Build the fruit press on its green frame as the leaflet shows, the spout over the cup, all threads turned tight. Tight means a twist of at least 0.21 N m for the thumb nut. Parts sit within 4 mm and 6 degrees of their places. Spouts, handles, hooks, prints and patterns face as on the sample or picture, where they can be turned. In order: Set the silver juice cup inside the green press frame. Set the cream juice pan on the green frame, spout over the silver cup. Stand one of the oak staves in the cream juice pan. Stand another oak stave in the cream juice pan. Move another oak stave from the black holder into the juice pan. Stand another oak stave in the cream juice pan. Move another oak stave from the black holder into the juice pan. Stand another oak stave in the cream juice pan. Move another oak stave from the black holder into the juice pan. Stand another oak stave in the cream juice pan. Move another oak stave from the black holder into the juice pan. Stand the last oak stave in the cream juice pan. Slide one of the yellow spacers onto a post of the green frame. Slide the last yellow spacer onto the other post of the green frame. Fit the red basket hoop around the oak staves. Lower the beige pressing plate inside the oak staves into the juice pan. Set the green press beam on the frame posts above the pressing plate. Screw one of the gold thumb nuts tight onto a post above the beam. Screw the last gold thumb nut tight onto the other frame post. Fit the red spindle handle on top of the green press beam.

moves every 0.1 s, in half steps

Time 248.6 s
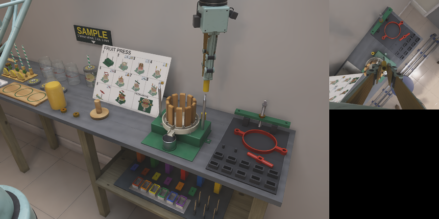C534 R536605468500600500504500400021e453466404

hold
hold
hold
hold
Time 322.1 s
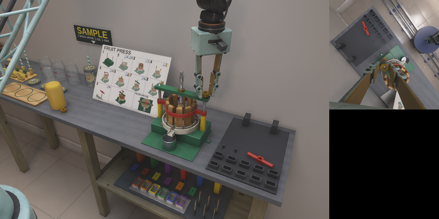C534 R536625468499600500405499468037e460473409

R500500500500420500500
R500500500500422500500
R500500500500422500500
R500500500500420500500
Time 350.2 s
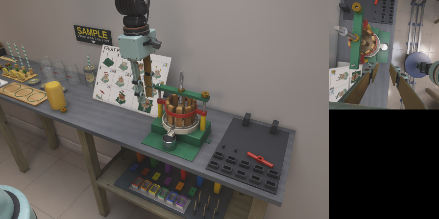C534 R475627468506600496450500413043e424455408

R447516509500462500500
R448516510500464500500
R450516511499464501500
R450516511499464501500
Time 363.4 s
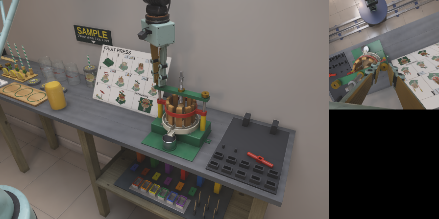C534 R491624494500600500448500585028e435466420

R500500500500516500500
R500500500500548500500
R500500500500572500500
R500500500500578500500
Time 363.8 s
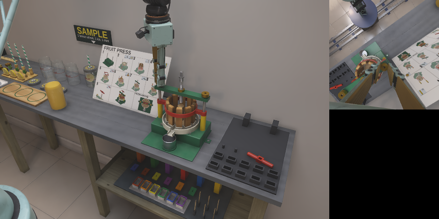C534 R491624494500600500477500597028e435466420

R500500500500580500500
R500500500500580500500
R499500501500580500500
R500500503500580500500
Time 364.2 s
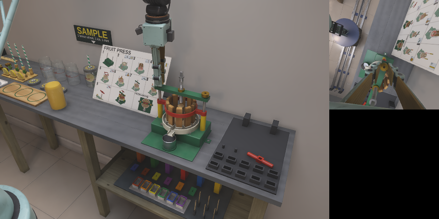C534 R491624494500600500537500593028e435466420

R500500503500580500500
R500500503500580500500
R500500503500580500500
R500500503500580500500
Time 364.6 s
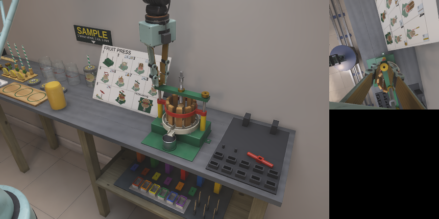C534 R491624494500600500584500555028e435466420

R500500503500580500500
R500500503500580500500
R500500503500582500500
R501500501501580499500
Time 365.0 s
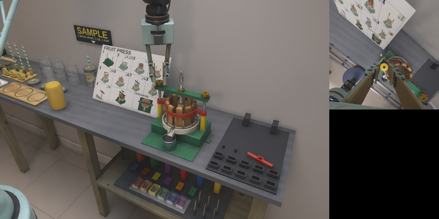C534 R490624494500600499600500496028e435466421

R501500501501580499500
R503500503500580500500
R503500503500580500500
R503500503501580499500
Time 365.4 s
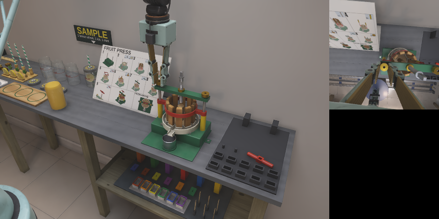C534 R490624494499600499580500439028e435466421

R503498503501580499500
R503498503501580499500
R503498503501580499500
R503498503501580499500
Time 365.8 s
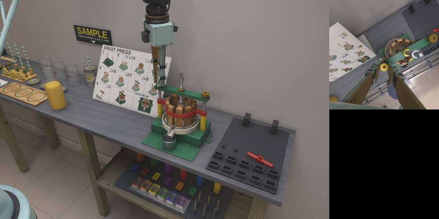C534 R490624494500600500530500405028e435466420

R503498503500580500500
R503498503500580500500
R503498500501580499500
R503498500500580497500
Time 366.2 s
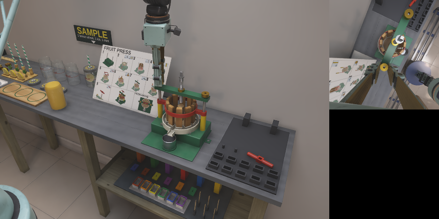C534 R490624494499600500470500405028e435466420

R503498500499580499500
R503498500500580500500
R503498500501580499500
R503498500501580499500
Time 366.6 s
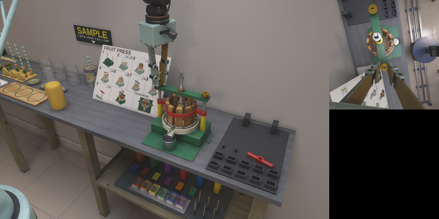C534 R490624494500600500421500439028e435466420

R503498500500580500500
R503498500500580500500
R503498500499580499500
R503498500499576499500
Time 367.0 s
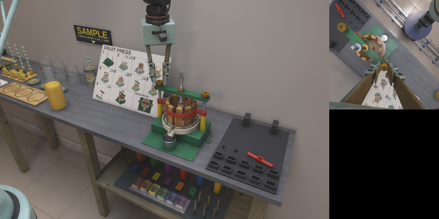C534 R490624494499600500400499496028e435466421

R501498499500566500500
R501498499501554499500
R500498500501540499500
R500498500500526500500
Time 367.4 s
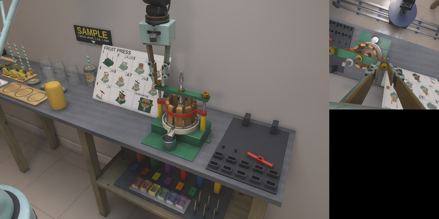C534 R491624494500600500407500538028e435466420

R501498501500512500500
hold
hold
R500498500500500500509
hold
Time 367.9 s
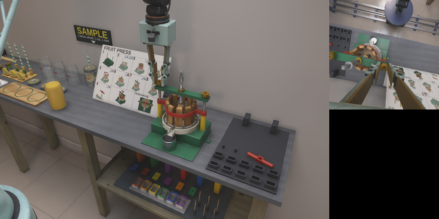C534 R491624494500600500410499543028e435466420

hold
hold
hold
hold
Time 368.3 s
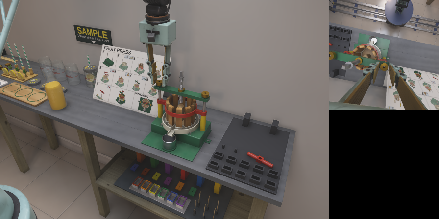C534 R491624494500600500410500543037e435466420

R500500500500494500500
R500502500500484500500
R500504500500468500500
R500502500500444500500
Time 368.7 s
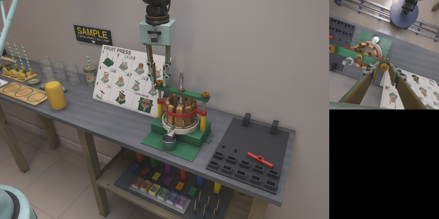C534 R491624494500600500403500526037e435466420

R500500500500426500500
R500500500500420500500
R500500500500420500500
R500500500500422500500
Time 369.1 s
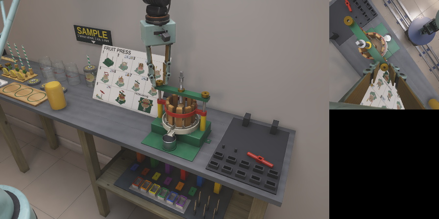C534 R491624494500600500406500466037e435466420

R500500500500422500500
R500500500500420500500
R500500500500420500500
R500500500500420500500
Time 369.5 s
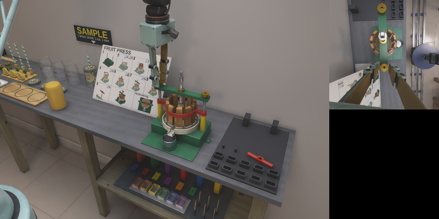C534 R491624494500600500442500418037e435466420

R500500500500422500500
R500500500500422500500
R500500500500420500500
R500500500500420500500
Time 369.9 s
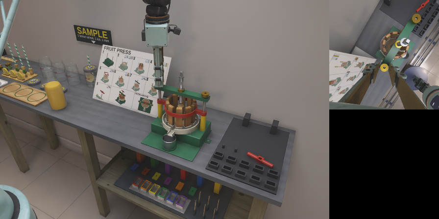C534 R491624494500600500499500400037e435466420

R500500500500420500500
R500500500500420500500
R500500500500420500500
R500500500500422500500
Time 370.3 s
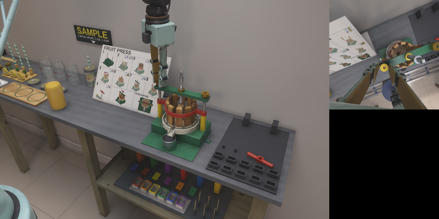C534 R491624494500600500557500418037e435466420

R500500500500422500500
R500500500500420500500
R500500500500420500500
R500500500500422500500
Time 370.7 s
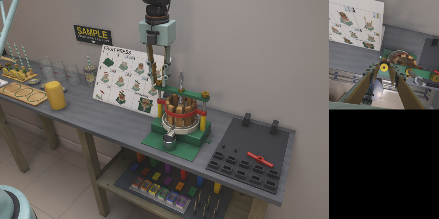C534 R491624494500600500594500465037e435466420

R500500500500420500500
R500500500500420500500
R500500500500420500500
R500500500500422500500
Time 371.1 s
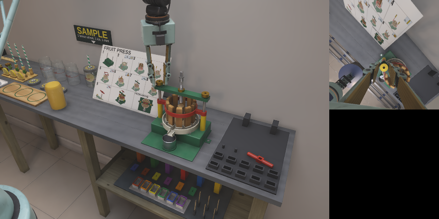C534 R491624494500600500597500525037e435466420

R500500500500422500500
R500500500500420500500
R500500500500420500500
R500500500500420500500
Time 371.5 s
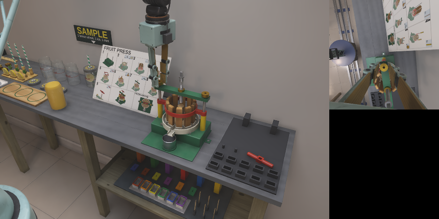C534 R491624494500600500565500576037e435466420

R500500500500422500500
R500500500500422500500
R500500500500420500500
R500500500500420500500
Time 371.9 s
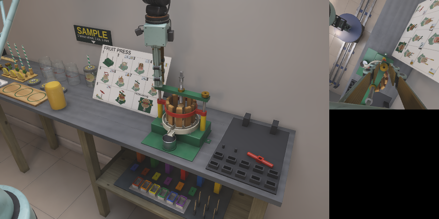C534 R491624494500600500510500599037e435466421

R500500500500422500500
R500500500500424500500
R500500500500432500500
R500500500500446500500
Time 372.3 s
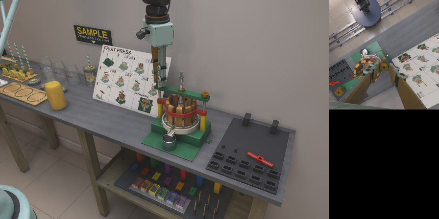C534 R491624494500600500458500591037e435466421

R501500499500460500500
R501500499500472500500
hold
R499500501500498500500
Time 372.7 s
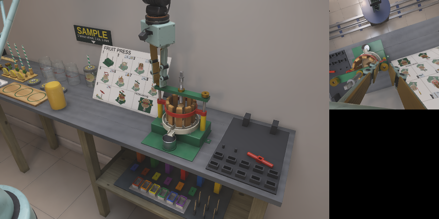C534 R491624494500600500443500582037e435466420

R499500501500500500489
R500500500
hold
hold
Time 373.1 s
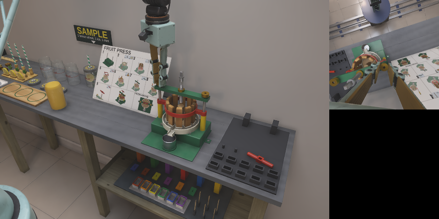C534 R491624494500600500443500582029e435466420

R500500500500502500500
R500500500500526500496
R500500500500558500500
R500500500500576500500
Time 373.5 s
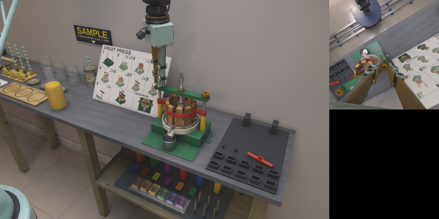C534 R491624494500600500469500595029e435466421

R500500500500580500500
R500500500500582500500
R500500500500582500500
R501500501500582500500
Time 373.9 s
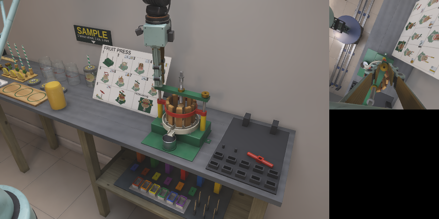C534 R491624494500600500530500595029e435466421

R501500501500580500500
R500500503500580500500
R500500503501582499500
R500498503501582499500
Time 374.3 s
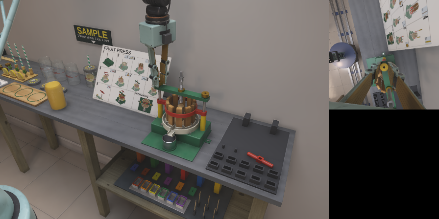C534 R491624494500600500580500560029e435466421

R500498503500582500500
R501498501500580500500
R501498501500580500500
R501498501500582500500
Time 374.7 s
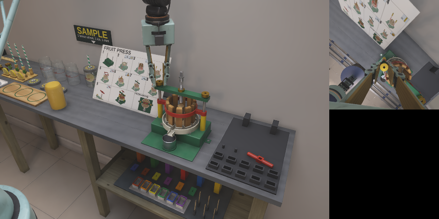C534 R490625494500600499600500502029e435466421

R500498503501582499500
R500498503501580499500
R501498501501580501500
R503498503501582501500
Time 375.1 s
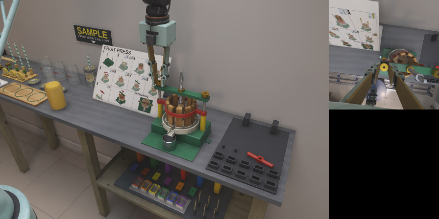C534 R490625494499600500583500444029e436466421

R501498501501582499500
R501498501501580499500
R501498501500580500500
R501498501500582500500
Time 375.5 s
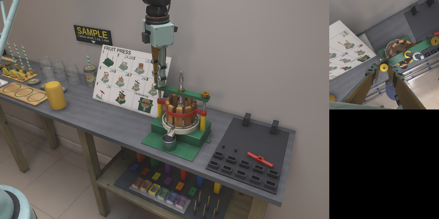C534 R491625494500600500534500406028e435466421

R500498500500582500500
R500498500500582500500
R500498500500582500500
R500498500500580500500
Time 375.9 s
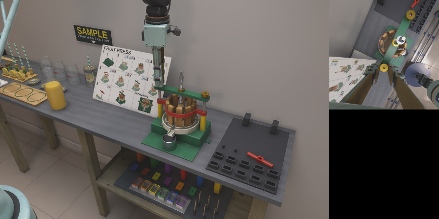C534 R491625494500600500473500404028e436466421

R501498501500580500500
R500498503500582500500
R500498503500582500500
R500498503500582500500
